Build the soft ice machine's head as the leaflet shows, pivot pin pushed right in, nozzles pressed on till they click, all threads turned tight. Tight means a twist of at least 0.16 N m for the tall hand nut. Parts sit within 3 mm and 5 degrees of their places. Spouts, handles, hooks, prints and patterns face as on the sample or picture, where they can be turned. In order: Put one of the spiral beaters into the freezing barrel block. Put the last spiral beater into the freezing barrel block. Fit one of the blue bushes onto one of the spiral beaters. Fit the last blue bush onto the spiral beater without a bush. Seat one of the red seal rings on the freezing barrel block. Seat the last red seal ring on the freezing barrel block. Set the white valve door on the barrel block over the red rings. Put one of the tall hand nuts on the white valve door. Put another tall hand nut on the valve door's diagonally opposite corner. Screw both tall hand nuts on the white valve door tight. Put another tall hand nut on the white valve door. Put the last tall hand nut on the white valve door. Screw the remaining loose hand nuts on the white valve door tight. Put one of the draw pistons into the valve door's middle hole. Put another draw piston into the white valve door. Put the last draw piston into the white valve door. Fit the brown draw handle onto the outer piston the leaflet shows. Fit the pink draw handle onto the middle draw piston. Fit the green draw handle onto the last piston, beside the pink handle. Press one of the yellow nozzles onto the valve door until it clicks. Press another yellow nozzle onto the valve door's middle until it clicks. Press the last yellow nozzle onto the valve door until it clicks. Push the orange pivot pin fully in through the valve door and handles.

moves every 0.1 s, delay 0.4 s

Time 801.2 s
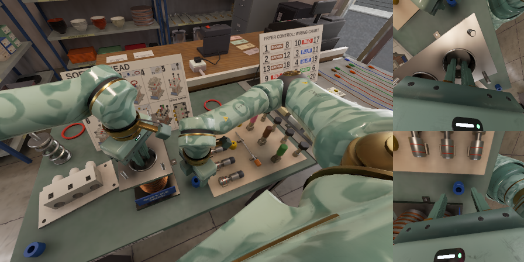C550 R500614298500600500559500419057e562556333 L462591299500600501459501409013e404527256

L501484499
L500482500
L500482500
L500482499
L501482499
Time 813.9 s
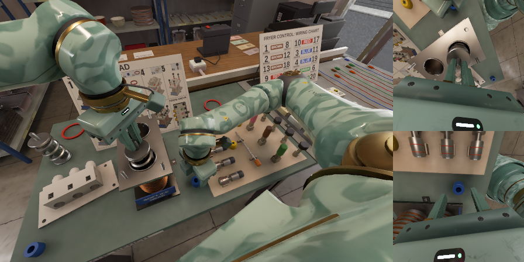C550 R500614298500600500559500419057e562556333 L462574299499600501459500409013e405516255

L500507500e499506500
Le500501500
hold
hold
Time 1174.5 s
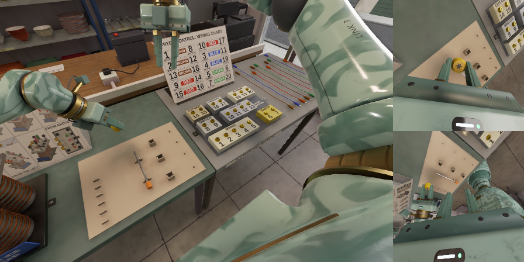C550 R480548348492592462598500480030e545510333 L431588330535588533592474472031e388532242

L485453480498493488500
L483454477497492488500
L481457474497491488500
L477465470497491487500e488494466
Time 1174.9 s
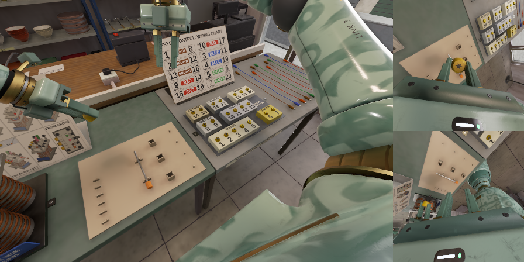C550 R480548348492592462598500480030e545510333 L425570322544583535590460483031e383527234

L473473466497492487500
L469483463497492487500
L467491461497492487500
L467496460498492488500
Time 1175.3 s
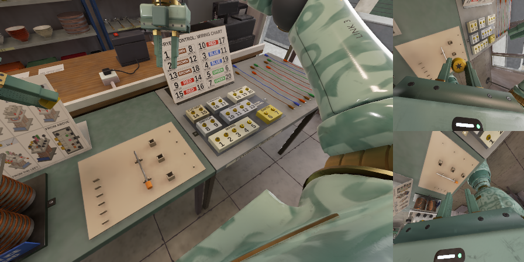C550 R480548348492592462598500480030e545510333 L416548311554574539581442498031e376522218

L467498460498492489500
L467498460497493489500
L467498461497493488500
L466499461497492488500
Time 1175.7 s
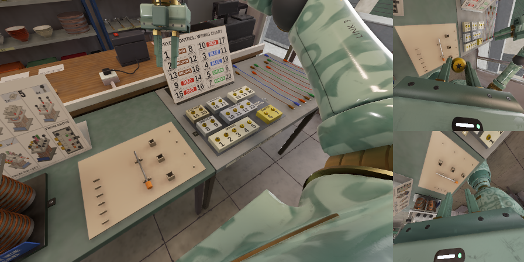C550 R480547348492592462598500480030e545510333 L402541295563564544568427510031e372525198

L466499460498492489500
L467498461498492489500
L466498461497492489500
L466499461497493489500
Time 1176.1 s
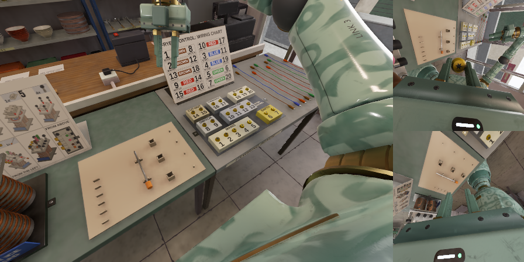C550 R480547348492592462598500480030e545510333 L388541277567555550552417520031e372530182

L466499461498493488500
L466503462498492488500
L468509464497491487500
L473522470497490486500
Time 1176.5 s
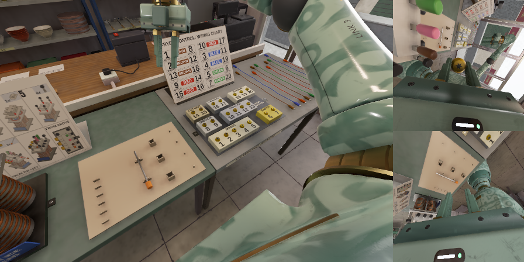C550 R480547348492592462598500480030e545510333 L373540260569545557534411529031e375532170

L479534478497490486500
L487543489497491487500
L494548497497491488500
L497551501497492489500
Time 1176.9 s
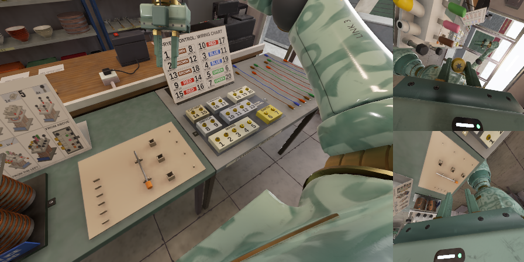C550 R480547348492592462598500480030e545510333 L360542245569535563515408535031e377533165

L498549501497492489500
L499539501498493491500
L500526500499496495500
L500513500499498498500
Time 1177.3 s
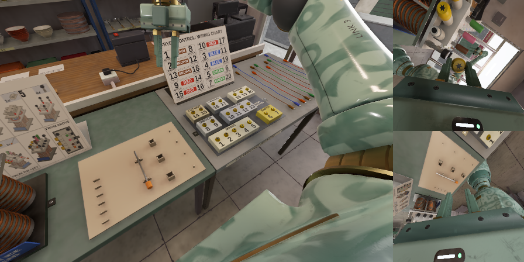C550 R480547348492592462598500480030e545510333 L354560239565524572491408539031e378536161

hold
hold
L501499500
hold
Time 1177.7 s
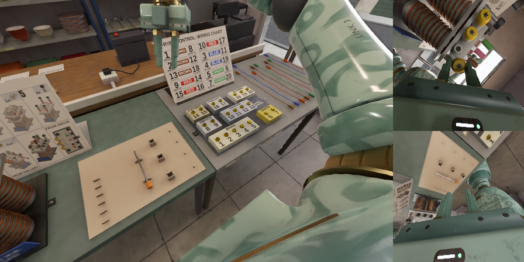C550 R480547348492592462598500480030e545510333 L353578239561518577475412540031e377541163

L500500502
L500501504
L500502505
L500502505
L501501505
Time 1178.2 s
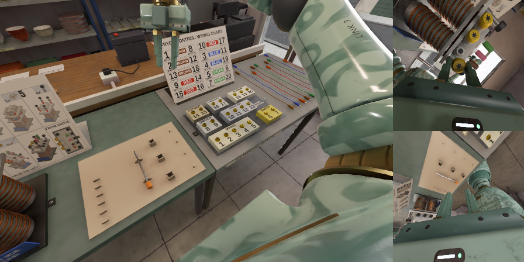C550 R480547348492592462598500480030e545510333 L353578240561518577474412540031e377540163

L501501505
L500501505499499500500
L500502505
L500502505
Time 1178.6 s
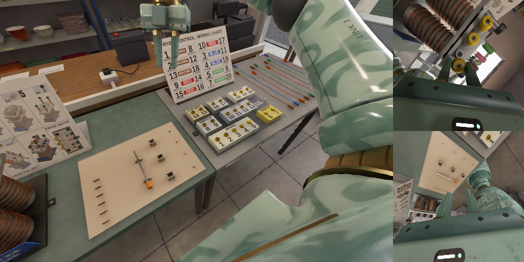C550 R480547348492592462598500480030e545510333 L353579242561518577474412540031e377541165

L500502505
L500501505
L501501505
L501501504
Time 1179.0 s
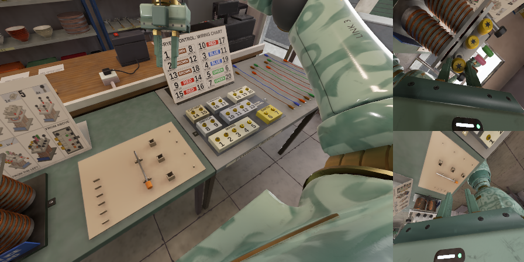C550 R480547348492592462598500480030e545510333 L353580244560519578474413541031e376542166

L500502504
L500502505
L502501504
L504500503
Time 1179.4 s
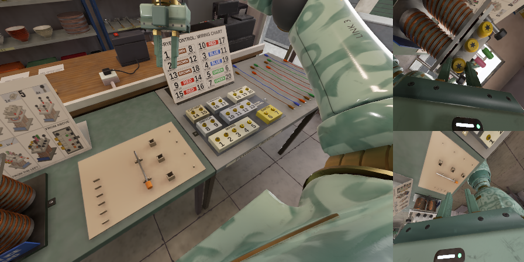C550 R480547348492592462598500480030e545510333 L353581247560519578474413541031e376543168

L505499503
L505499503
L505499502
L505499502
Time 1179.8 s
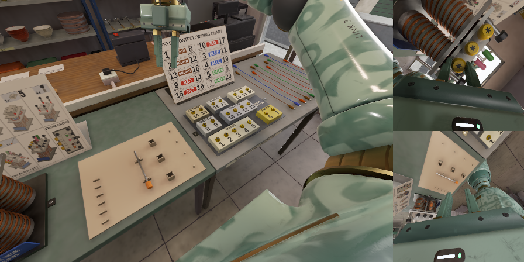C550 R480547348492592462598500480030e545510333 L354582249560519578474413541031e376543169

L507499503
L508499504
L510499506
L511499507500501500500
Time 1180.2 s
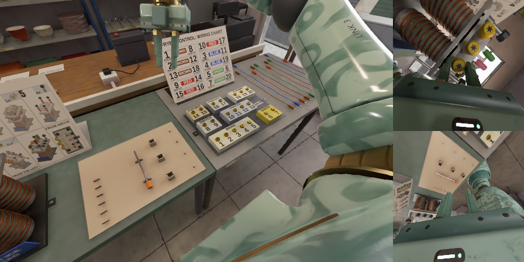C550 R480547348492592462598500480030e545510333 L355582250560519578474413541031e376543168

L512499507
L502498501500500500500
L502499501500501500500
L502499501500501500500
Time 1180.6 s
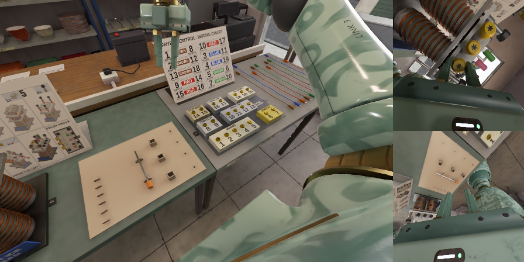C550 R480547348492592462598500480030e546510333 L356582251559519579474412541031e377542167

hold
hold
L503499502
hold
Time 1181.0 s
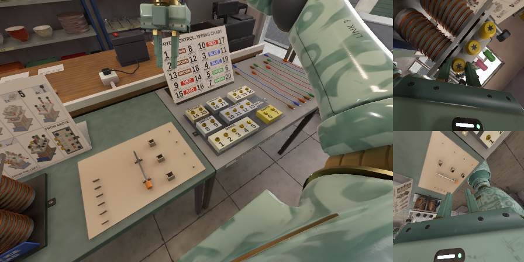C550 R480547348492592462598500480030e545510333 L355582250558520579474412541031e376542166

L504500503500502499500
L506500504
L508500505
L510500506
L512500507
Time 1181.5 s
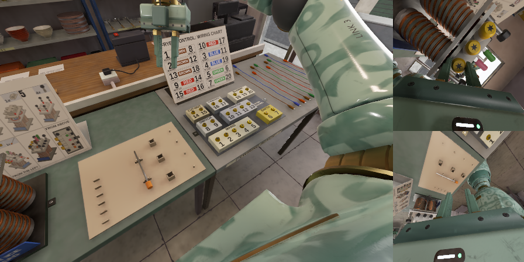C550 R480547348492592462598500480030e545510333 L356582250559519578474413541031e376542167

L514500508
L516500510
L518500511500503499500
L519500512
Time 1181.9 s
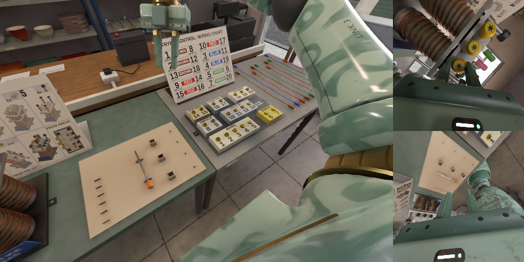C550 R480547348492592462598500480030e546510333 L356582251559519579474413541031e377542167

L521500513
L521500512
L522500513500504499500
L504497502500500501500
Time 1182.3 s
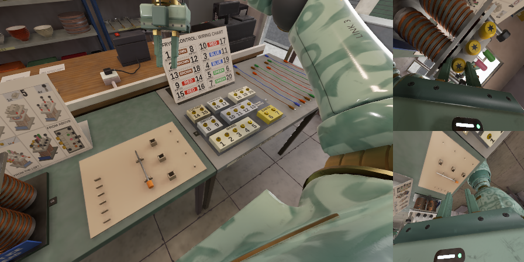C550 R480547348493592462598499480030e546510334 L357582251558519579473413540031e378542166

hold
L504497502500500500500
hold
hold
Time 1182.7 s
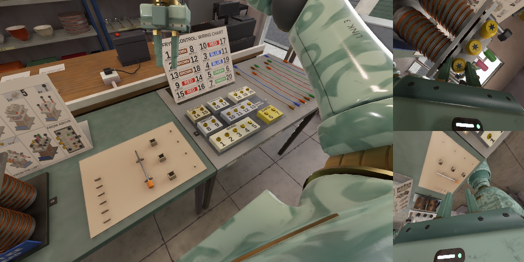C550 R480547348493592462598499480030e546510333 L358582251558520579474412541031e378542166

hold
L502497501
L500497500
L499497499
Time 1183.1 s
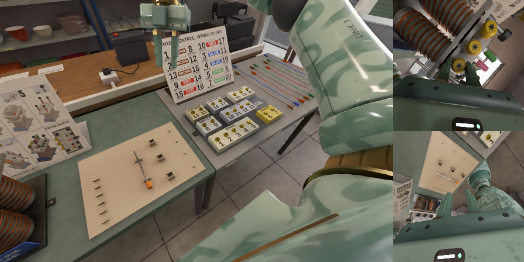C550 R480547348492592462598500480030e546510333 L357582251557521579475412541031e377542165

hold
hold
L500499499500500500500
hold
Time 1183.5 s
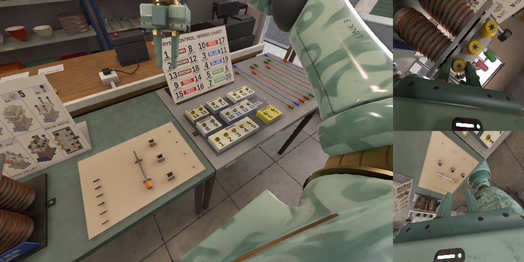C550 R480547348492592462598500480030e545510333 L357582251557520579475412541031e377542165

hold
L500499499
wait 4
L500499499500500500510
L500499499500500500509
hold
L501500500
L498500498
L485499490
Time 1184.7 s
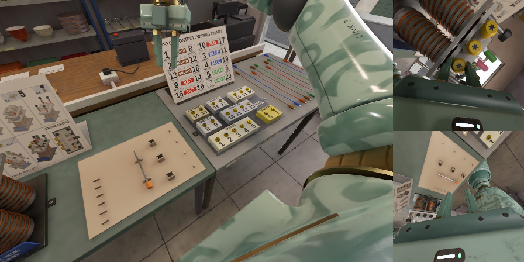C550 R480547348492592462598500480030e545510333 L357582251558520579475412541041e377542165

L478494482501500501500
L494480479500500506500
L514465479499500512497
L523458478498501515500
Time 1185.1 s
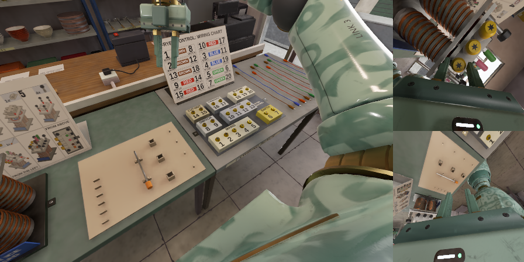C550 R480547348492592462598500480030e545510333 L355582250558520579475412541040e376542166

L524459480498501515500
L526462486499501515500
L529465493499501516500
L533473506498501517500
